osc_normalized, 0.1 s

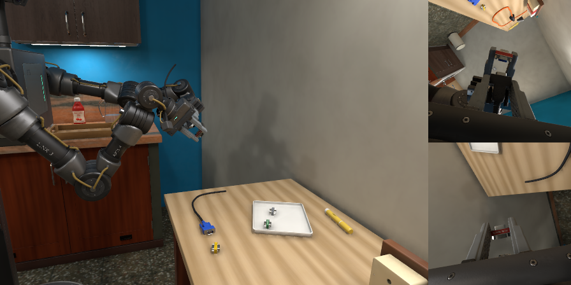R 634 -201 230, 76 13 -64, -65 24 -72, 30. L 619 -149 263, -17 -97 -16, 66 -24 72, 33. Camera 407 -1095 440, 29 92 -25, 96 -30 0

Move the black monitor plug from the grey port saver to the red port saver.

[0.000, 0.000, 0.000, 0.000, 0.000, 0.000, 1.00, 0.003, -0.010, -0.011, 0.000, 0.000, 0.000, 1.00]
